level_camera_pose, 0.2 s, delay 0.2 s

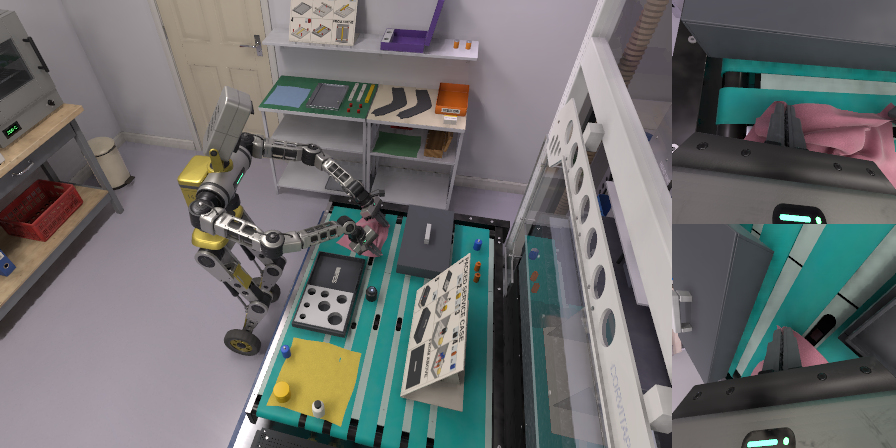R 119 1345 1146, 60 80 0, -69 52 -50, 2. L 163 1349 1314, 61 74 -28, -42 0 -91, 2. Base. Camera 1370, -3 71 70, 100 4 0
R530836536560580500431552450002 L541837578561574472458500409002 B500500500

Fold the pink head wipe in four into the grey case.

R530836536560580500431552450000 L541837578561574472458500409034
